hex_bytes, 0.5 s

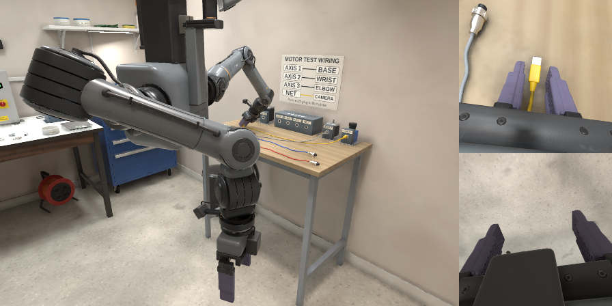R 14 456 465, 0 100 0, -37 0 -93, 94. L 88 476 1779, -43 71 55, 79 0 62, 30. Base. Camera 497, 0 36 93, 100 0 0

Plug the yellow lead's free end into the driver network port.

8008008008008008000007E3803822800800800FFF800800800
